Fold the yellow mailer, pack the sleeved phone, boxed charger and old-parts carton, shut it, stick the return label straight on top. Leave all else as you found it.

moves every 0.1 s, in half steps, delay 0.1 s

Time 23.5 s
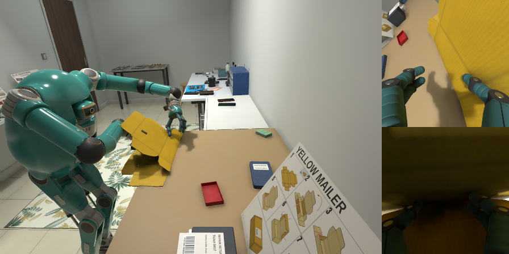C523 R454635493578563501505492600088t500447645i512553646m488551647e408590418 L472621515497571430424544547073t500542645i512453647m488453647e417576606

L523512542510516472500t500489500i500512500m500512500
L537504538509518470500t500489500i500512500m500512500
R501522502 L545502528509518470500t500488500i500512500m500512500
L547506524509518470500t500493500i500512500m500512500
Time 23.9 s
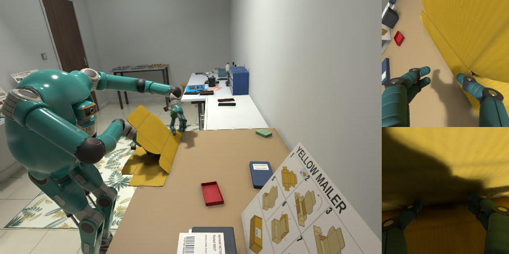C523 R453635493578563501504492600088t500447646i512553647m488551647e408590418 L475623522502575434438553558047t500529645i512465647m488465647e416575608

L547506524509520470500t500495500i500512500m500512500
Ri500500501 L542508528508520471500t500496499i500503499m500503499e505492497
Ri500499500 L535510532509520473500t500485495i500509497m500509497
Ri500499500 L528510536510522472500t500476490i500516494m500516494
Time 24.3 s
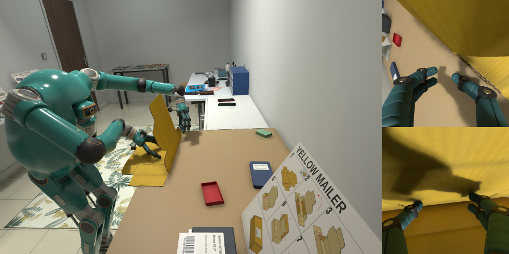C523 R453635493578563501504492600088t500447646i512553647m488551647e408590418 L485624527510578438460560569026t500520645i512477647m488477647e418574606

L523510540510522472500t500502501i500503501m500503501
L519512540510522475500t500507503i500498502m500498502
L518514538510522475500t500515506i500495503m500495503
Rt500506500 L518516538510522475500
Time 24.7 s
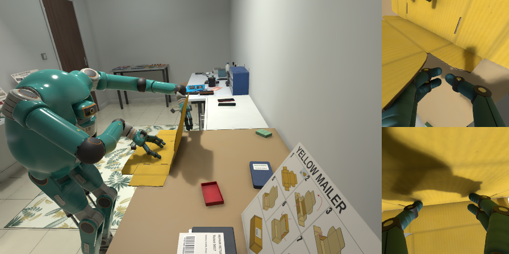C523 R454635493578563501505493600088t500447646i512553646m488551647e408590418 L489625535515579441482561577006t500508642i512486645m488486645e417574608

L515518533510522475500
L511524528511522473500
L487526520510520482500
L448518512506516498500
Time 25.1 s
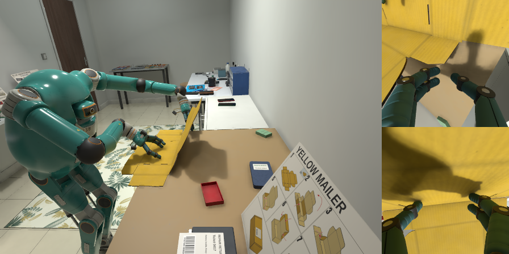C523 R454635493578563501504492600088t500447645i512552646m488551647e408590418 L493629543522580444511555583020t500519646i512482646m488482646e414576610

Rt500507501 L420510502503512512500
L411504491502510518500e476484532
L414500475501508521500e487484520
L427498457504506521500
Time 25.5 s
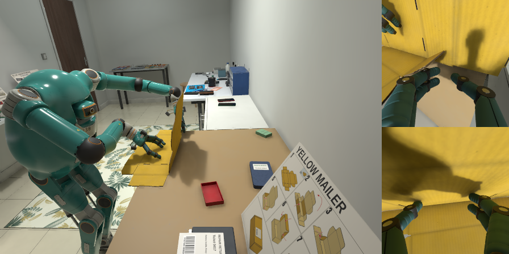C523 R454635493578563501504492600088t500447645i512553646m488551647e408590418 L477631544513582445517553583020t500519646i512482646m488482646e408574618

Ri500499501 L443500442506504517500
L468498433510502508500i500499501
L490498433513500501500
Ri500498501 L506498439514500500500
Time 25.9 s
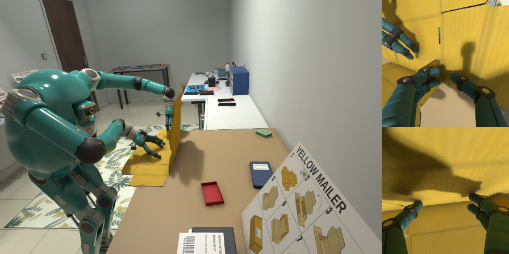C523 R454635493578563501504492600088t500447645i512552646m488551647e408590418 L464631533502586449514550585020t500519646i512482646m488483646e411573616

R501508502 L494496458519500497500
R501486502 L459492488528498491500
R501462502501498502500 L441474519530496488500m500499501
R498442501t500498500i500500499 L448448546529496486500
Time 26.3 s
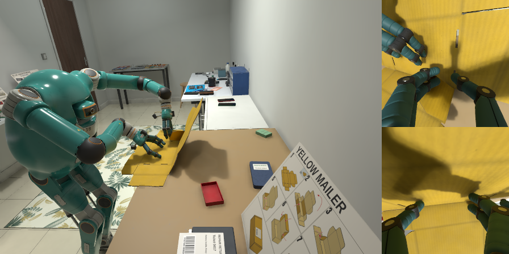C523 R454634493577564502504492600083t500452646i512552647m488551647e408589418 L460630524506593463515536592020t500519646i512482647m488483646e417571609

R496456501t500495500 L467452545522498490500
R500482500t500494499 L486478523
R500500500i500501500
hold
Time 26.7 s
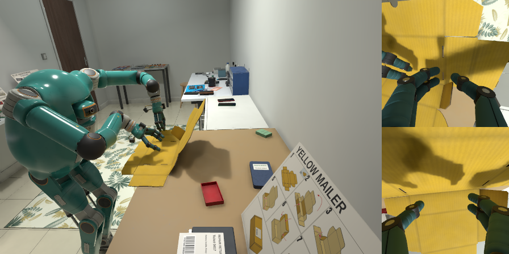C523 R454625493577564502503492600085t500449646i512551646m488551647e410585417 L453621532514596478515520597021t500519646i512482647m488482647e415563614

hold
hold
hold
R500504500 L500504500
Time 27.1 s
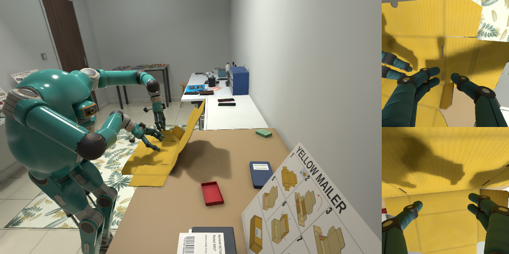C523 R454625493577564502503492600088t500447645i512552646m488551647e410585417 L453621532513597478515520597021t500519646i512482647m488482647e415563614

hold
L500504500
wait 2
B499500500
B490500501
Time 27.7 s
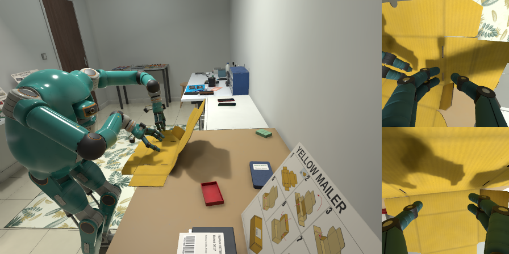C523 R454625493577564502504492600088t500447645i512552646m488551647e410585417 L453621532513597478515520597021t500519646i512482647m488482647e415563614

B475501502
B462501503
B458502503
B464502503
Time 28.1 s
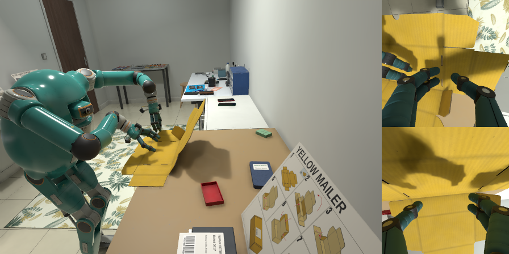C523 R448626494577564503503492600088t500447645i512552646m488551647e401585419 L447622533513597478515520597021t500519646i512482647m488482647e405563615

B480501501
hold
hold
hold
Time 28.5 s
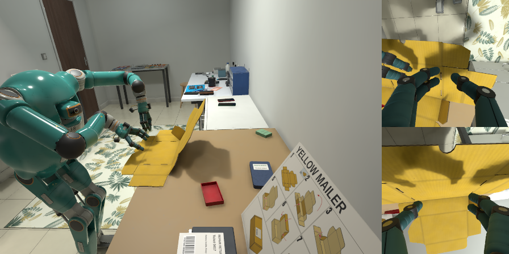C523 R433625497577564503503492600088t500447645i512552646m488551647e391585421 L433621536514596478514520597021t500519646i512482647m488482647e394563617

hold
hold
hold
hold
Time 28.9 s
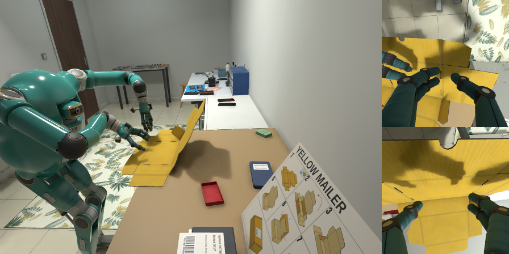C523 R435625497577564503503492600088t500447645i512552646m488551647e392585421 L434621536514597478514520597021t500519646i512482647m488482647e395563617

R513504494500500514500 L463514476503496493500
R525504486500502529500 L424526454506494484500
R530504483499502534500 L411530444507494481500
R531506485500502536500 L412530443508492483500
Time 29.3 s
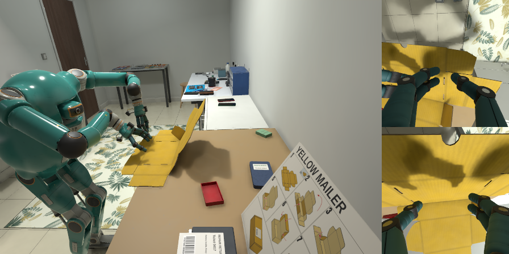C523 R437626495570572503504492600088t500447645i512552646m488551647e392583419 L426624531519596480513517598021t500519646i512482647m488482647e396566615

R532506486500502536500 L413534444508492483500
R531508485500502536500 L417536446506492480500
R531506485499502534500 L440544463503494472500
R531508485499502534500 L465552480501494466500
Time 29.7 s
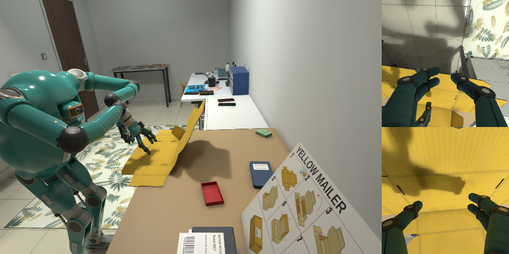C523 R444628492548588501508494600088t500447645i512552646m488551647e395578420 L408631519534593487510510599021t500519646i512482647m488482647e401578601

R531508485499502534500 L485554491500496464500
R531508485500502533500 L493554497500498464500
R531508485500502533500 L497556499499498462500
R531510485499502534500 L499552498499498465500
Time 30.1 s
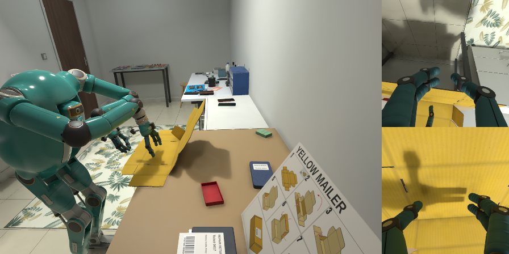C523 R450630488524597500510497599088t500447645i512552646m488551647e397575424 L403642517558581489509508599021t500519646i512482647m488482647e399592592

R526522488498502530500 L500530500499500479500
R521534489501502523500 L501510502499500491500
R512534492500500512500
R503524498 L499500498
